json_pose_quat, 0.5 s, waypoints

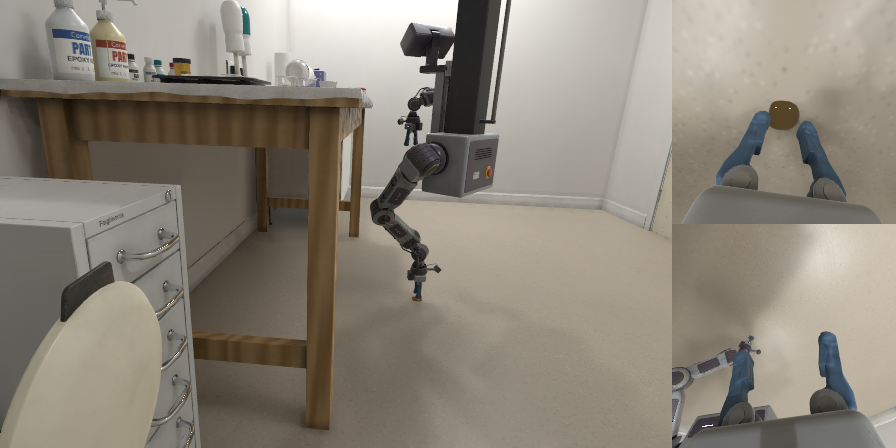R 380 -278 612, 0 0 -100, 0 -100 0, 72. L 105 43 31, -2 -2 -100, -66 75 0, 31. Base. Camera -626 1457 765, 62 -74 -28, -76 -65 3
{"right": {"position": [0.380, -0.278, 0.612], "rotation": [0.000, -1.000, 0.000, 0.000], "gripper": 0.072}, "left": {"position": [0.105, 0.043, 0.031], "rotation": [0.015, 0.350, -0.937, 0.005], "gripper": 0.031}, "base": [0.000, 0.000, 0.000]}

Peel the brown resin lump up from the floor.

{"left": {"position": [0.106, 0.044, 0.042], "rotation": [0.015, 0.351, -0.936, 0.005]}}
